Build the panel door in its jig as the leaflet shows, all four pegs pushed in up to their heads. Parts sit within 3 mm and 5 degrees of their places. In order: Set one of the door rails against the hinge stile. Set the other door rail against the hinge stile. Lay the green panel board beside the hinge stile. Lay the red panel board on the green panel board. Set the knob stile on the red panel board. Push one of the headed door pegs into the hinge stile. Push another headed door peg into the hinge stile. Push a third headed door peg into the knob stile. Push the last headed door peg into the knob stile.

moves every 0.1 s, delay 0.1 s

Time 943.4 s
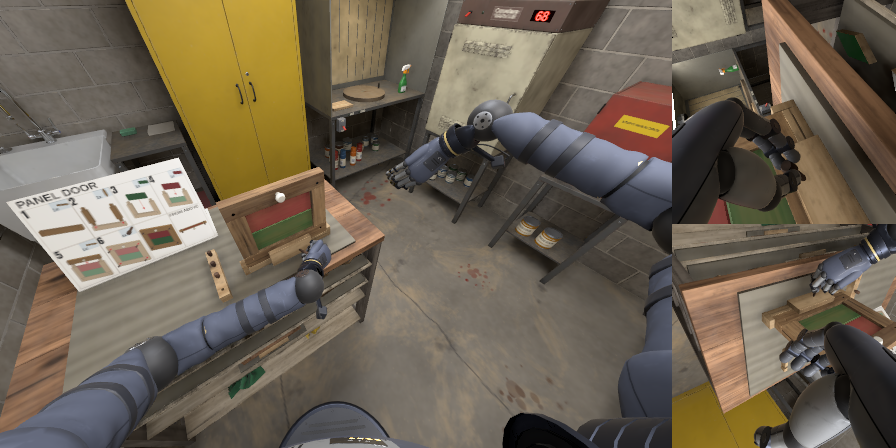C546 R548586386476551583441560446069t515505625i521589625m504588625r487589622l473591609e616550296 L480647359441548565422488438005t515463624i524444625m506442625r490457556l478458551e419616276 E495546

L524506520508509514500
L524506521507509514500
L524506521507509514500
L522505521507509513500
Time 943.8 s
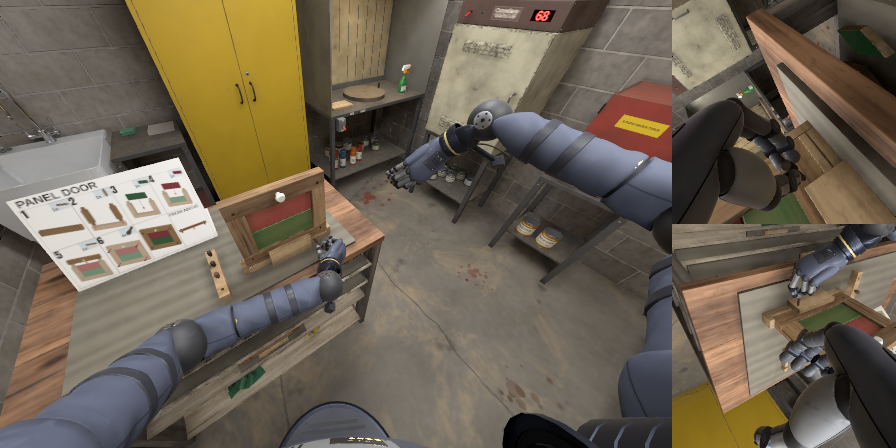C546 R548586386476551583441560446069t515505625i521589625m504588625r487589622l473591609e616550296 L489648368442529576419478446005t515463624i524444625m506442625r490457556l478458551e427615281 E495546

L512504519505506510500
L501502517503503505500
L498501511501502501500t499491497i499504499
L498500504500501500500
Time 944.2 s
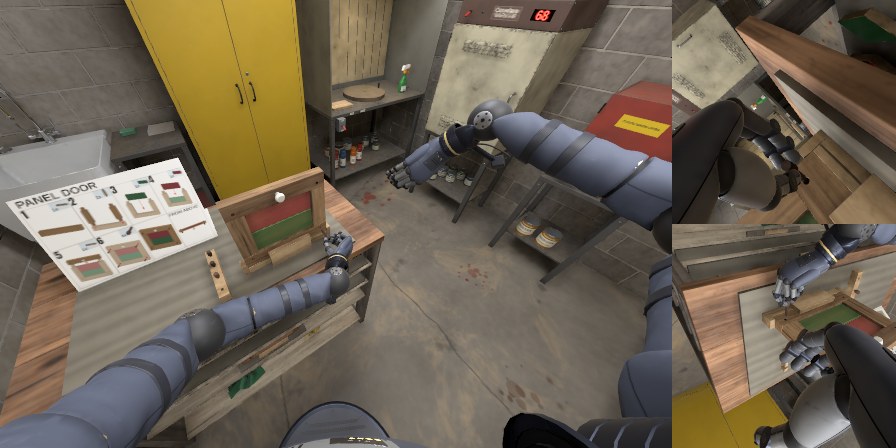C546 R548586386476551583441560446069t515505625i521589625m504588625r487589622l473591609e615550296 L493649376445517581418471450005t515463624i524444625m506442625r490457556l478458551e434613285 E495546

hold
hold
L499500500
L498500502
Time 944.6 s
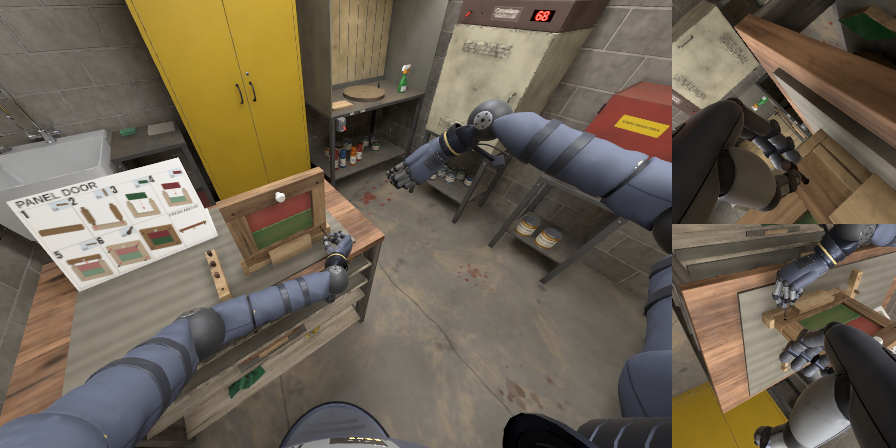C546 R548586386475551583441560446069t515505625i521589625m504588625r487589622l473591609e616550296 L493649377445517582418471451005t515463624i524444625m506442625r490457556l478458551e434612286 E495546

hold
L498500502
L499500502
L499499502
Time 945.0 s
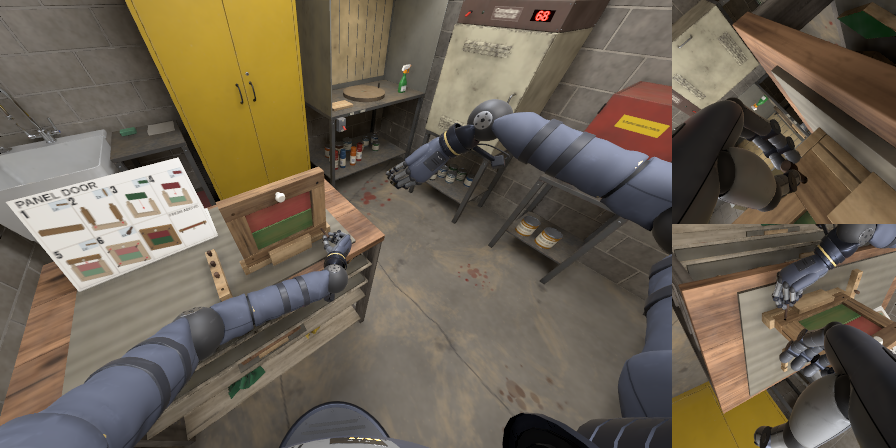C546 R548586386476551583441560446069t515505625i521589625m504588625r487589622l473591609e616550296 L492649378445517582418471451005t515463624i524444625m506442625r490457556l478458551e434612286 E495546

L499499502
L498500502
L497500502
L497500503
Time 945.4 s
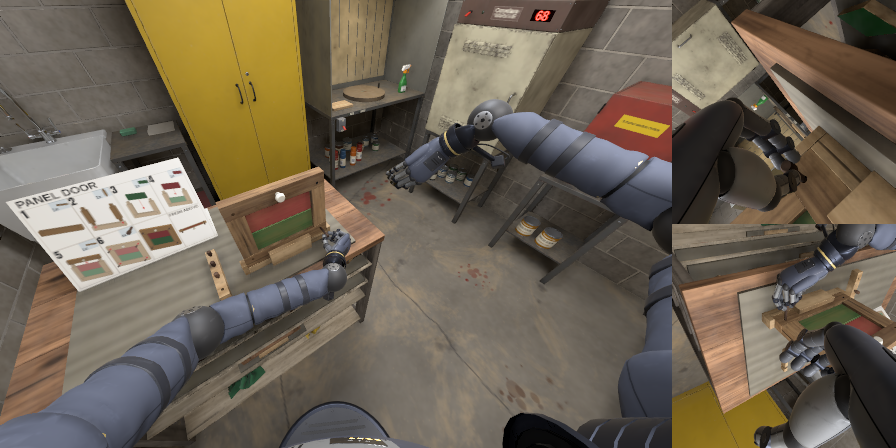C546 R548586386476551583441560446069t515505625i521589625m504588625r487589622l473591609e616550296 L492649379445517582418471451005t515463624i524444625m506442625r490457556l478458551e434612286 E495546

hold
hold
hold
L500500501
L499499503499499499500
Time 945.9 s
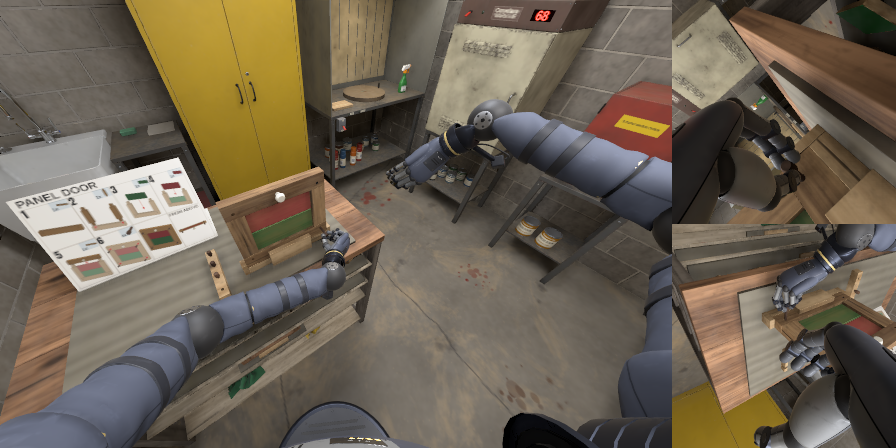C546 R548586386475551583441560446069t515505625i521589625m504588625r487589622l473591609e616550296 L491649379445517582418471451005t515463624i524444625m506442625r490457556l478458551e434612286 E495546

L498499504
L497499505500500500500
L495500507
L494500508
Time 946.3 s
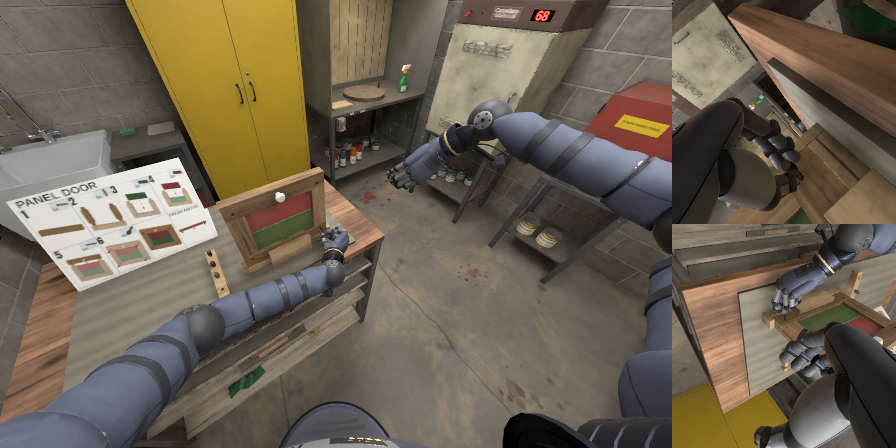C546 R548586386476551583441560446069t515505625i521589625m504588625r487589622l473591609e616550296 L490649381445518581418471450005t515463624i524444625m506442625r490457556l478458551e434611287 E495546

L494500508
L494499508
L495500508
L495500507
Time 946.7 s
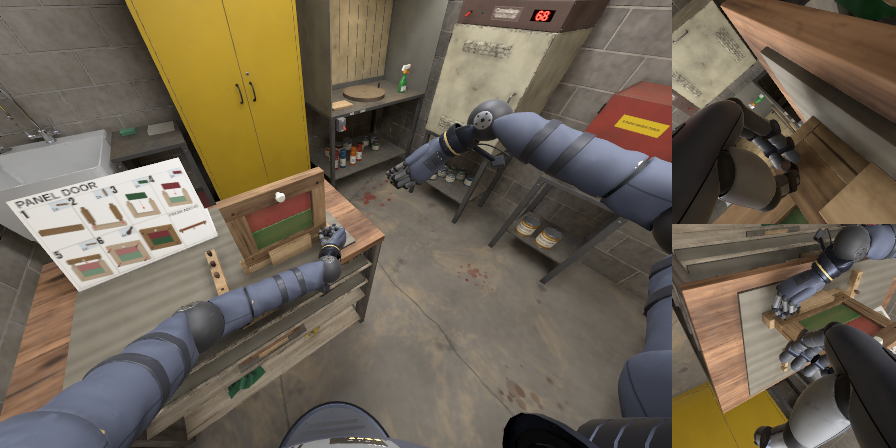C546 R548586386476551583441560446069t515505625i521589625m504588625r487589622l473591609e616550296 L488649385445518581418471450005t515463624i524444625m506442625r490457556l478458551e434610288 E495546

hold
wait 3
Lt500493498i499503499m500505498
Lt500498499i500501499m500502499
Lt500501500i500499500m500499500
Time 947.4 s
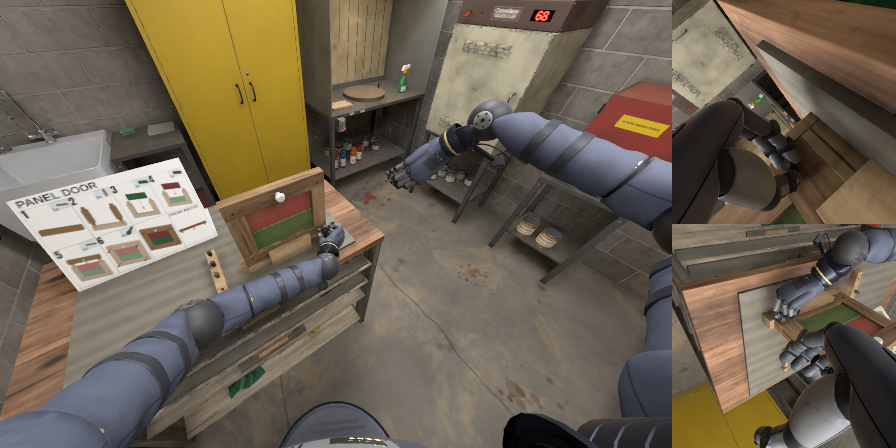C546 R548586386475551583441560446069t515505625i521589625m504588625r487589622l473591609e616550296 L487649386445518581418471451005t515463624i524445625m506442625r490457556l478458551e434609289 E495546

Lt500502500i500498500m500498500
Lt500503500i500496500m500496500
Lt500504500i500496500m500495500
Lt500510500i500489500m500488501r500502504l500500503
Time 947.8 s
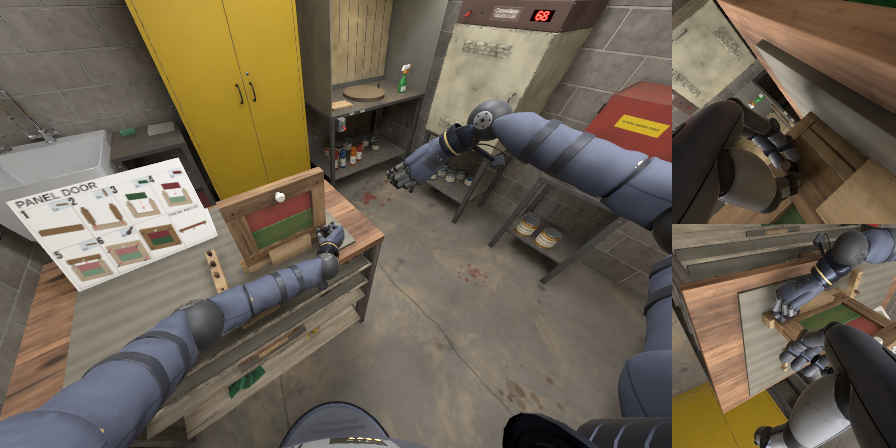C546 R548586386475551583441560446069t515505625i521589625m504588625r487589622l473591609e616550296 L487649386445518581418471451010t515466624i524442625m506441624r490457556l478458551e434609289 E495546

Lt500511501m500488501l500501503
Lt500511501m500489501r500502507l501502506
Lt500508500l500501503
Lt500507500m500501500r500500504l500500503
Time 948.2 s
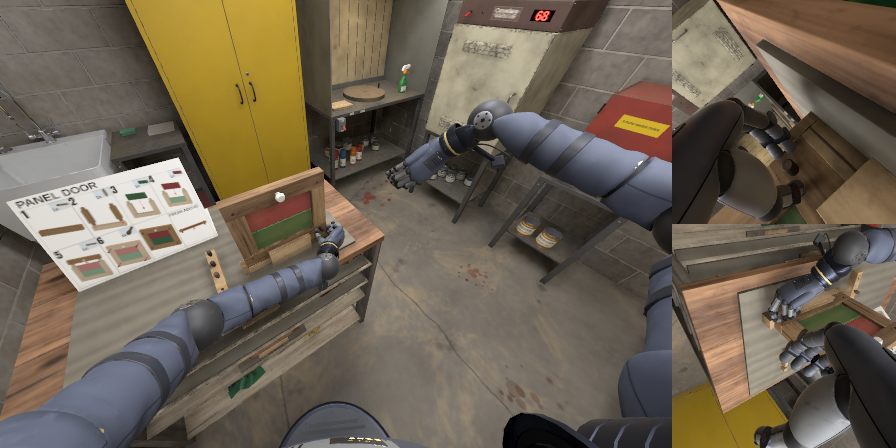C546 R548586386475551583441560446069t515505625i521589625m504588625r487589622l473591609e616550296 L487649386445518581418471451030t515475624i524432625m506428625r490459560l478460555e434609289 E495546

Lm500504500r500500502l500500502
Lr500500502
Lt500500501m501500500r500500502l501501502
Lt500497500m500502499
Lt501492500i500503500m500504499r500500499l501500499
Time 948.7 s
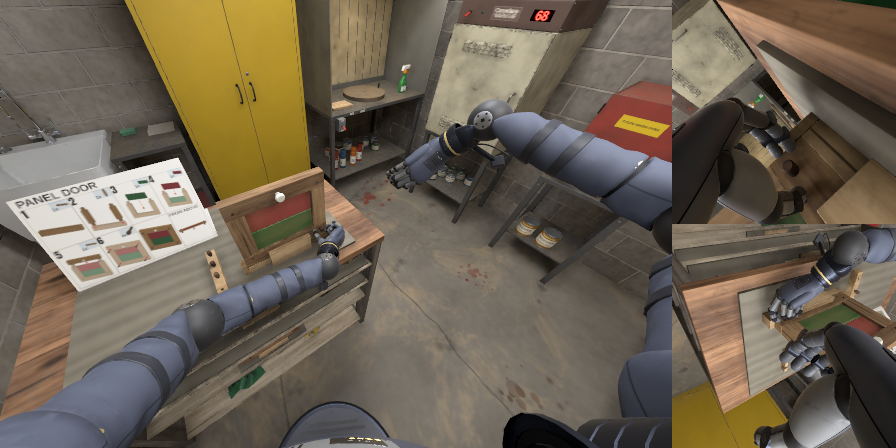C546 R548586386475551583441560446069t515505625i521589625m504588625r487589622l473591609e616550296 L487649386445518581418471451036t515480624i524431625m506428626r490460565l478461559e434609289 E495546

L501501498t500498500i500498500m500501500r500500501l500500501
L504501494m500499500r500500501l500500501e499499501
L508500489r500500501
L509499486m500499500
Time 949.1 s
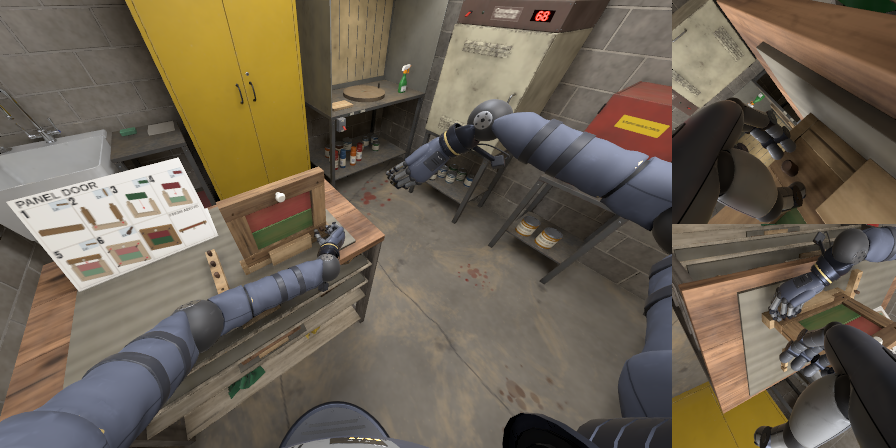C546 R548586386476551582441560446069t515505625i521589625m504588625r487589622l473591609e616550296 L488649384445518581418471450032t515477624i524430625m506429625r490460566l479461560e434609288 E495546

L509499479499499498500
L507498473498498496500
L494496472496495492500
L481494473494492488500
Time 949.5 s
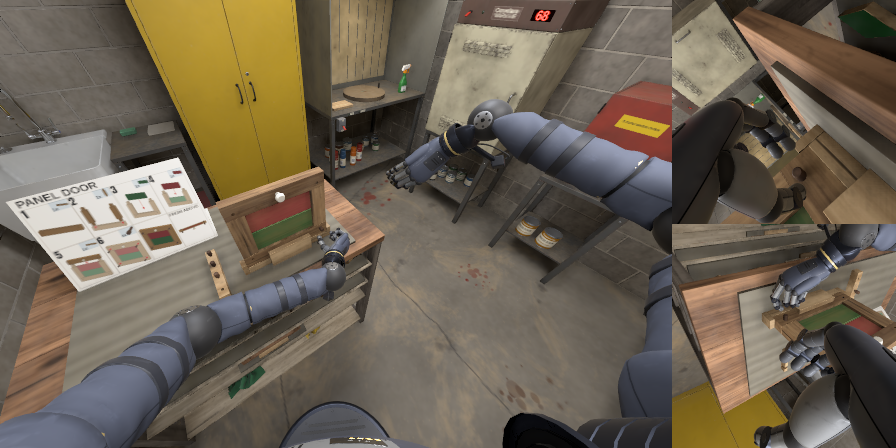C546 R548586386475551583441560446069t515505625i521589625m504588625r487589622l473591609e616550296 L491649376444521580418473450033t515478624i524429625m506429625r490460566l479461560e432612286 E495546

L474494475493491486500
L473494476493492486500
L472493478493492486500
L471493479492491486500e472500485
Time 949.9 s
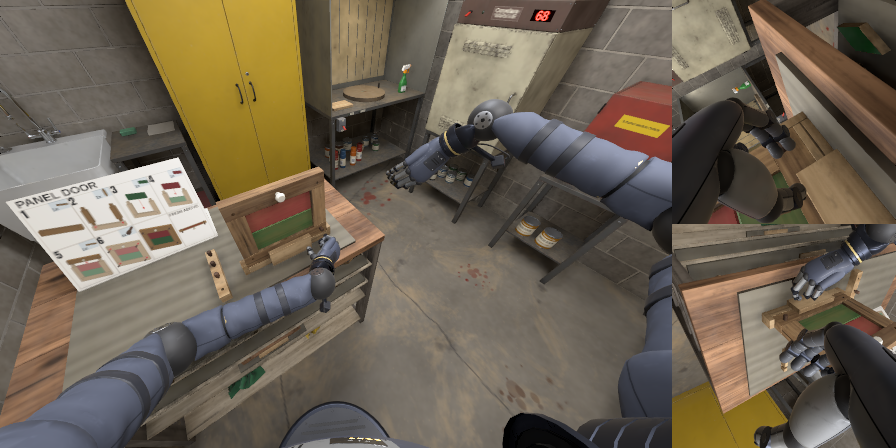C546 R548586386475551582441560446069t515505625i521589625m504588625r487589622l473591609e616550296 L482647364442540571420484443033t515478624i524429625m506429625r490460566l479461560e421615279 E495546

L471494479492491486500e473498485
L470494480493491486500e473498483
L469494481493491486500
L468494482492491486500
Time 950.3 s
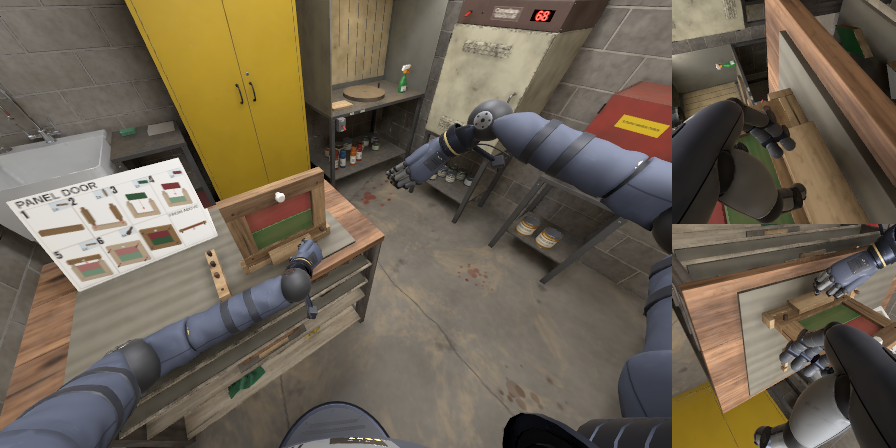C546 R548586386475551582441560446069t515505625i521589625m504588625r487589622l473591609e616550296 L467645353445562556426495433033t515478624i524429625m506429625r490460566l479461560e406614269 E495546

L468494483492491486500
L467495484493491486500
L467495484493491486500
L466494484493492486500
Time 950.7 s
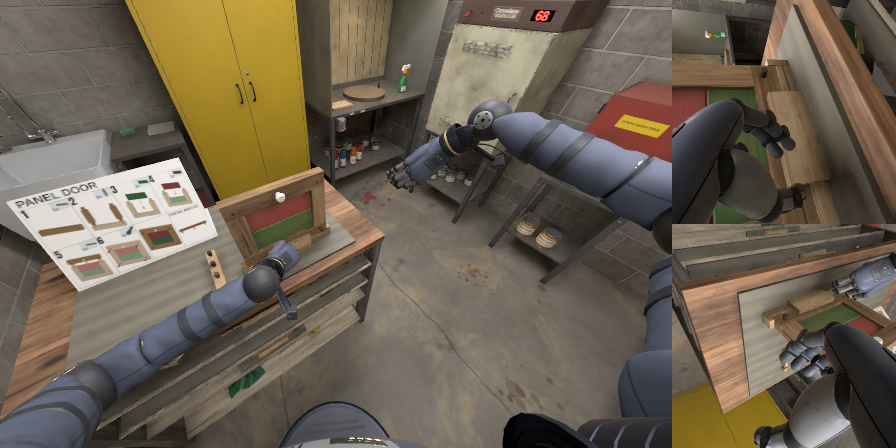C546 R548586386475551582441560446069t515505625i521589625m504588625r487589622l473591609e616550296 L453643345454579541435502424033t515478624i524429625m506429625r490460566l479461560e393611260 E495546

L466495484492492486500
L466495484492491486500
L466495485493491486500e470475477
L466496485493492486500
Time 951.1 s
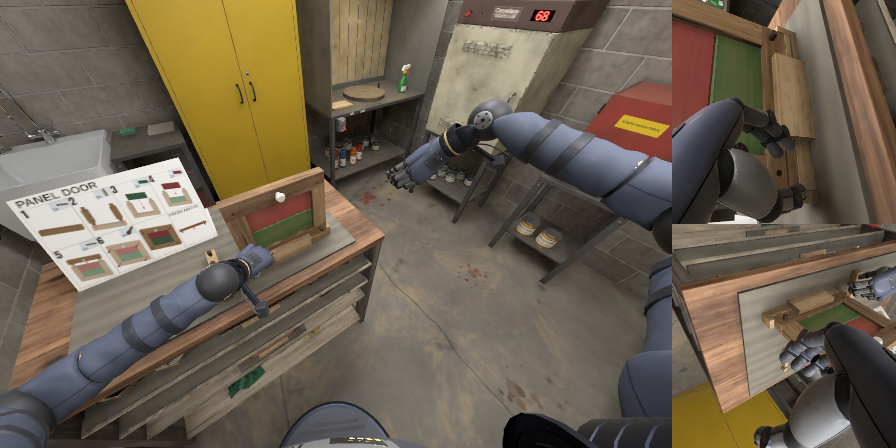C546 R548586386475551583441560446069t515505625i521589625m504588625r487589622l473591609e616550296 L441641339466590529445506417033t515478624i524429625m506429625r490460566l479461560e384605252 E495546

L466496485492492486500
L467496487492492486500
L468496493492491486500
L469497498493491485500
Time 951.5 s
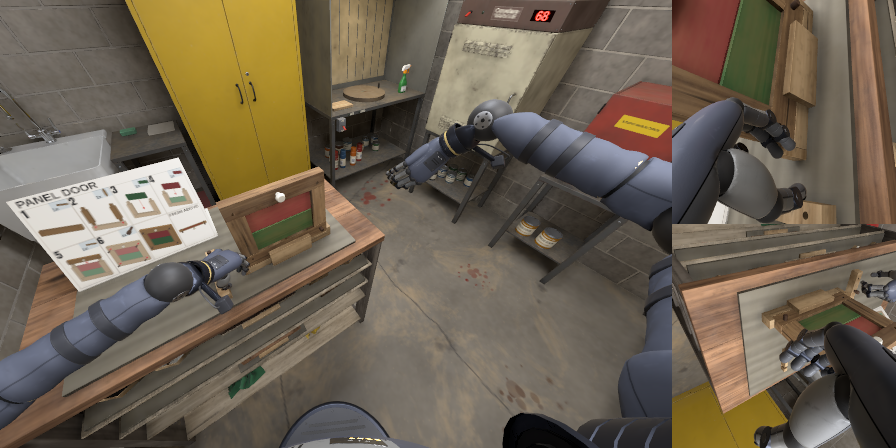C546 R548586386475551583441560446069t515505625i521589625m504588625r487589622l473591609e616550296 L425639331486598513459507409033t515478624i524429625m506429625r490460566l479461560e370589240 E495546

L470498506493492485500
L471498513492492486500
L473499521492491486500
L476503526493492486500
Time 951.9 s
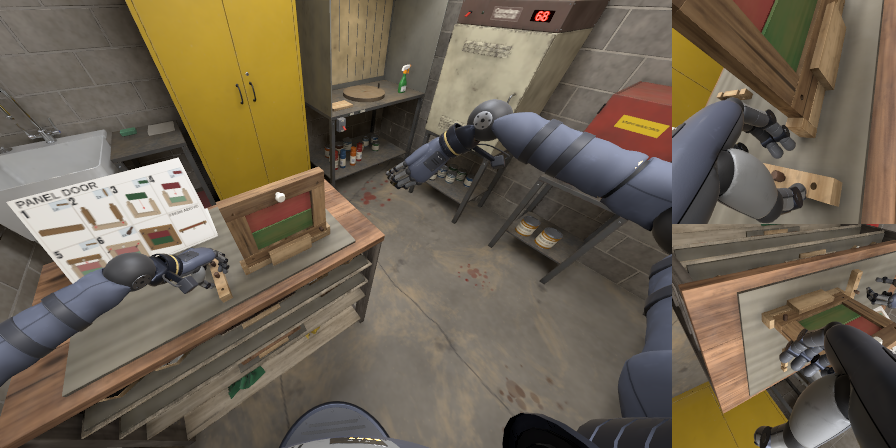C546 R548586386475551583441560446069t515505625i521589625m504588625r487589622l473591609e616550296 L413639334507600502472504404033t515478624i524429625m506429625r490460566l479461560e368584240 E495546

L482513522495494489500
L488520514497496493500
L495515506
L499505501
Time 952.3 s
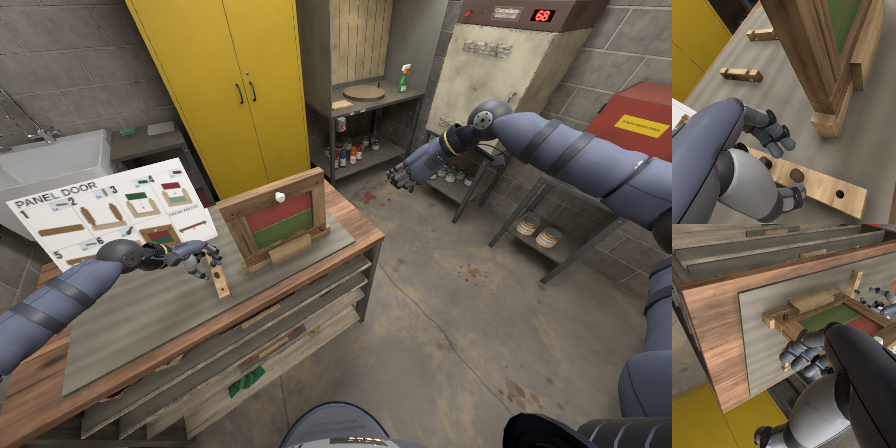C546 R548586386476551582441560446069t515505625i521589625m504588625r487589622l473591609e616550296 L407644342522597496480500402033t515478624i524429625m506429625r490460566l479461560e371589244 E495546

hold
hold
L500504500t500496500i500503500m500504500
L500508500t500495500i500504500
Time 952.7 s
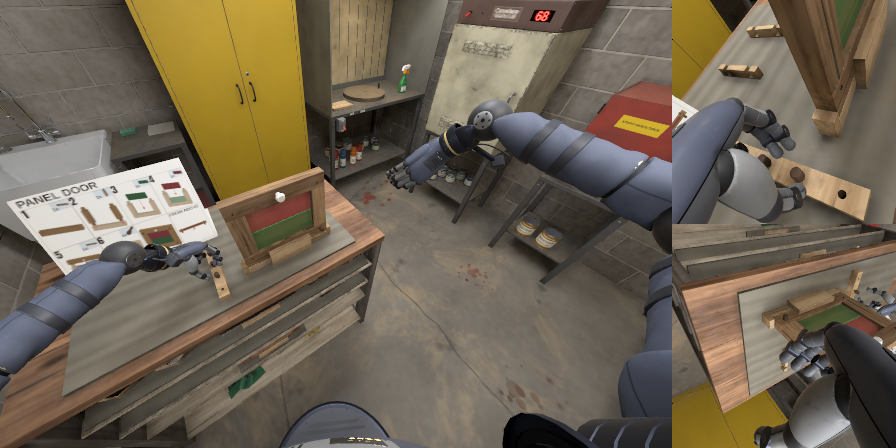C546 R548586386476551583441560446069t515505625i521589625m504588625r487589622l473591609e616550296 L407645342522598497480501402033t515477624i524429625m506429625r490460566l479461560e371589244 E495546

L500510500t500495500i500504500m500505500
L500510500t499500500i500499500m500500501
L500510500t500496499i500501500m500502500r500500499l500500499
L500509500t500498500i500502500l500500499
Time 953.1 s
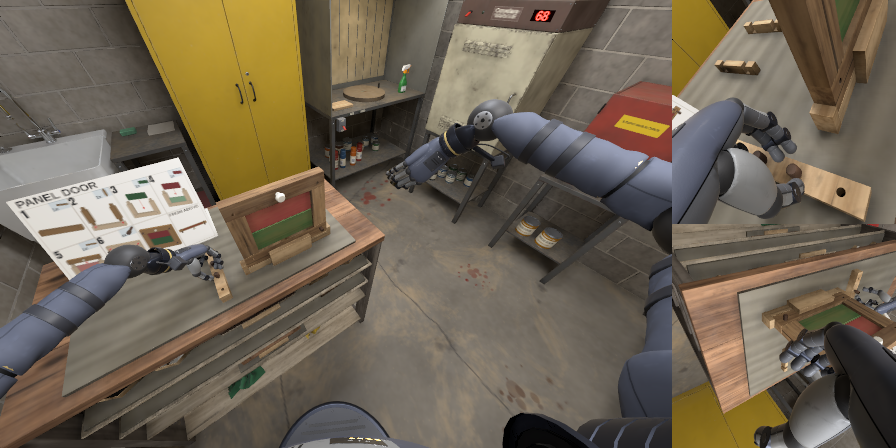C546 R548586386476551583441560446069t515505625i521589625m504588625r487589622l473591609e616550296 L407649342522598496480501402025t515473624i524432625m506433626r490460566l479461560e372591244 E495546

L500506500t500497500i500501500
Lt501494499i499503500m500504499r500500498l500500498
Lt500499500i500501500m500501500r500500501l500500501
Lt500496499i500503499m500503499r500500499l501500500
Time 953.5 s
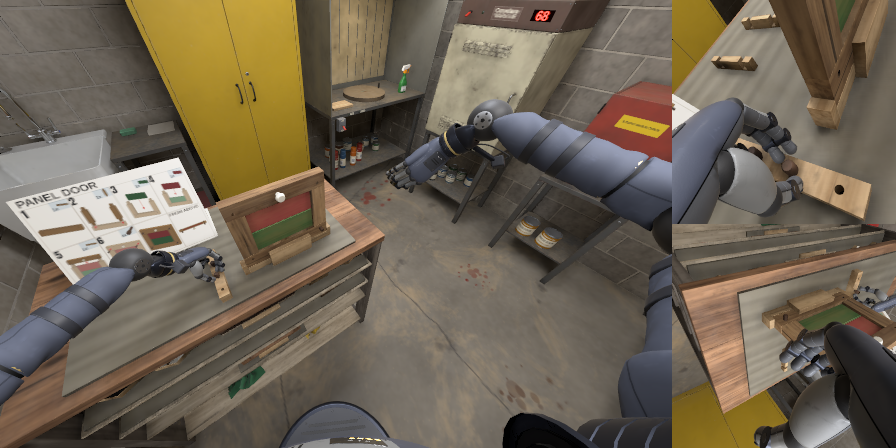C546 R548586386476551582441560446069t515505625i521589625m504588625r487589622l473591609e616550296 L407651342522598496480501402017t515468624i523435625m506436625r490460565l478461558e373592244 E495546

Lt499500501i500503501m500503501r500500501l501500501
Lt500498501i500503501m500504501
Lt500498501i500504501m500504501l500500501
Lt500496500i500507500m500506500
